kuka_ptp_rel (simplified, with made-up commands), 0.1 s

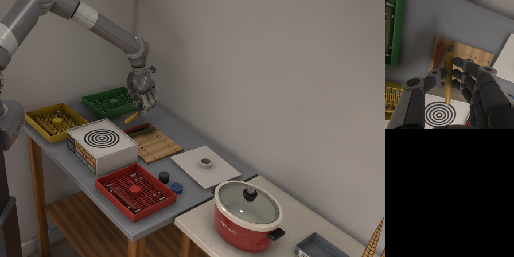R joints 11 59 -55 92 44 61 22, 495 -473 151, 10 -12 -99, -56 -82 4, 12, tips 0 -19 176, 30 15 179, 0 16 178, -30 16 178. Torso joints 897. Base. Camera -1216 -614 1085, 86 -4 -51, 1 -99 10

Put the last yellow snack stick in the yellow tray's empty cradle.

PTP_REL {A1 -2.32, A2 -2.84, A3 0.75, A4 4.17, A5 2.76, A6 -4.72, A7 -3.45}
GRIP(0.0)
